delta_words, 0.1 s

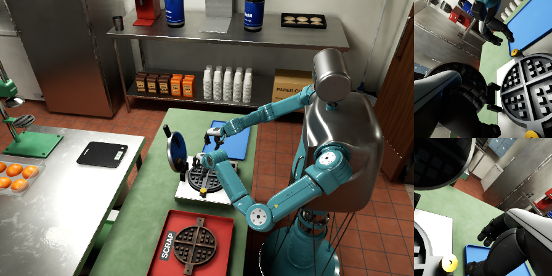R 8 1095 1256, -11 99 6, -70 -12 70, 42, tips 16 18 125, 21 75 126, 4 75 125. L -52 1046 1022, -27 96 2, 35 12 -93, 42, tips 15 -18 125, 21 -75 125, 4 -75 125. Base. Camera 1221, -1 64 77, 100 2 0

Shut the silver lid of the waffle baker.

R right 1 up 9 away 18 tipaway 2 ccw 6 tipleft 3 close 1t500500500i500500500m500500500 L left 9 up 30 away 13 cw 6 tipleft 7 close 1t500500499i500500500m500500500 B500500500
